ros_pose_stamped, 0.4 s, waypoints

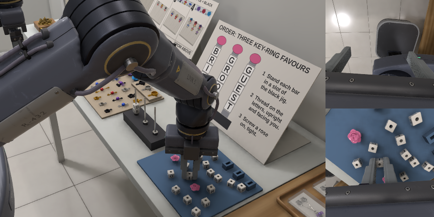R 549 -123 23, 0 0 -100, 87 -49 0, 13. L 261 217 230, 0 0 -100, 0 -100 0, 110. Base. Camera 230 -654 615, 35 75 -56, 91 -42 0
right_pose: {position: {x: 0.5486, y: -0.1234, z: 0.0228}, orientation: {x: -0.864, y: -0.503, z: 0.000, w: 0.001}}
right_gripper: {position: 0.0134}
left_pose: {position: {x: 0.2614, y: 0.2167, z: 0.2302}, orientation: {x: 1.000, y: 0.000, z: -0.001, w: 0.000}}
left_gripper: {position: 0.1100}
base: {forward: 0.0000, left: 0.0000, turn_left: 0.000}

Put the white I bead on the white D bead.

right_pose: {position: {x: 0.5482, y: -0.1215, z: 0.0410}, orientation: {x: -0.866, y: -0.499, z: -0.002, w: -0.002}}
right_gripper: {position: 0.0074}
left_pose: {position: {x: 0.2615, y: 0.2167, z: 0.2301}, orientation: {x: 1.000, y: 0.000, z: -0.001, w: 0.000}}
